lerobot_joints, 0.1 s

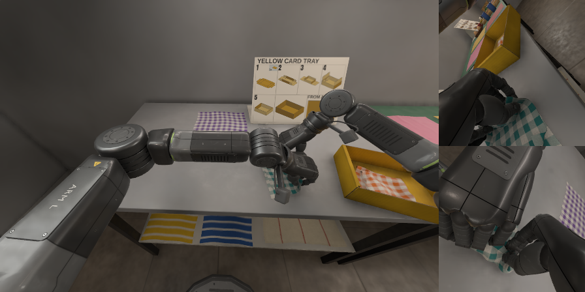R joints 89 49 -69 89 103 -87 -50, 514 -230 874, 0 -20 -98, 0 98 -20, 0, tips 17 40 124, 21 54 127, 6 50 127, -12 47 122, -27 48 110. L joints 97 2 -90 93 73 -43 4, 429 -227 869, 20 -18 -96, -1 98 -18, 0, tips 18 -48 123, 21 -63 125, 2 -52 128, -13 -51 122, -28 -53 109. Torso joints 184. Base. Head 2 34. Camera 164 1 1271, 73 3 -69, 4 -100 -1
{"right_j1.pos": 89.1, "right_j2.pos": 49.2, "right_j3.pos": -69.1, "right_j4.pos": 89.3, "right_j5.pos": 102.9, "right_j6.pos": -86.7, "right_j7.pos": -50.3, "right_grip.pos": 0, "right_thumb_x.pos": 17.2, "right_thumb_y.pos": 40.4, "right_thumb_z.pos": 124.2, "right_index_x.pos": 21.3, "right_index_y.pos": 53.7, "right_index_z.pos": 126.6, "right_middle_x.pos": 5.8, "right_middle_y.pos": 49.9, "right_middle_z.pos": 126.8, "right_ring_x.pos": -12.1, "right_ring_y.pos": 46.9, "right_ring_z.pos": 121.9, "right_little_x.pos": -27.3, "right_little_y.pos": 48.4, "right_little_z.pos": 109.6, "left_j1.pos": 96.6, "left_j2.pos": 2.1, "left_j3.pos": -89.6, "left_j4.pos": 92.6, "left_j5.pos": 72.7, "left_j6.pos": -43.2, "left_j7.pos": 4.4, "left_grip.pos": 0, "left_thumb_x.pos": 18.0, "left_thumb_y.pos": -48.2, "left_thumb_z.pos": 123.0, "left_index_x.pos": 20.5, "left_index_y.pos": -63.1, "left_index_z.pos": 124.6, "left_middle_x.pos": 1.7, "left_middle_y.pos": -52.5, "left_middle_z.pos": 127.6, "left_ring_x.pos": -12.8, "left_ring_y.pos": -50.8, "left_ring_z.pos": 122.0, "left_little_x.pos": -27.6, "left_little_y.pos": -53.1, "left_little_z.pos": 109.4, "t1.pos": 184.0, "forward.pos": 0.0, "left.pos": 0.0, "turn_left.pos": 0.0, "pan.pos": 2.1, "tilt.pos": 34.1}

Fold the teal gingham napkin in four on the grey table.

{"right_j1.pos": 85.8, "right_j2.pos": 52.0, "right_j3.pos": -66.1, "right_j4.pos": 88.0, "right_j5.pos": 107.5, "right_j6.pos": -84.1, "right_j7.pos": -55.2, "right_grip.pos": 0, "right_thumb_x.pos": 19.9, "right_thumb_y.pos": 75.6, "right_thumb_z.pos": 104.6, "right_index_x.pos": 19.0, "right_index_y.pos": 29.2, "right_index_z.pos": 115.3, "right_middle_x.pos": 4.7, "right_middle_y.pos": 37.0, "right_middle_z.pos": 119.0, "right_ring_x.pos": -12.1, "right_ring_y.pos": 47.3, "right_ring_z.pos": 121.9, "right_little_x.pos": -27.2, "right_little_y.pos": 48.4, "right_little_z.pos": 109.6, "left_j1.pos": 99.5, "left_j2.pos": -2.7, "left_j3.pos": -90.2, "left_j4.pos": 87.6, "left_j5.pos": 76.9, "left_j6.pos": -48.9, "left_j7.pos": 2.2, "left_grip.pos": 0, "left_thumb_x.pos": 20.5, "left_thumb_y.pos": -79.8, "left_thumb_z.pos": 104.2, "left_index_x.pos": 19.9, "left_index_y.pos": -46.0, "left_index_z.pos": 118.9, "left_middle_x.pos": 4.7, "left_middle_y.pos": -36.4, "left_middle_z.pos": 119.1, "left_ring_x.pos": -12.8, "left_ring_y.pos": -50.6, "left_ring_z.pos": 121.8, "left_little_x.pos": -27.5, "left_little_y.pos": -53.1, "left_little_z.pos": 109.4, "t1.pos": 183.9, "forward.pos": 0.0, "left.pos": 0.0, "turn_left.pos": 0.0, "pan.pos": 1.9, "tilt.pos": 34.1}
